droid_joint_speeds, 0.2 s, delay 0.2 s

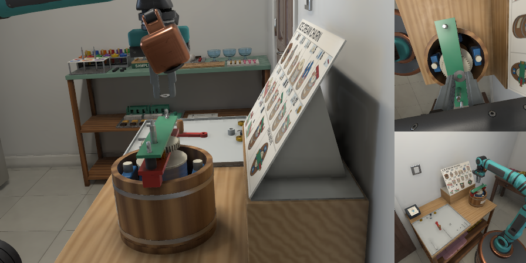R joints -12 -8 94 1 94 82, 556 111 1095, 0 1 -100, 94 34 0, 19. Camera 930 -628 1284, -37 87 -32, 93 37 -7

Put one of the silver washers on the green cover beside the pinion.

[0.35, 0.00, 0.27, 0.00, -0.27, -0.35, 1.00]
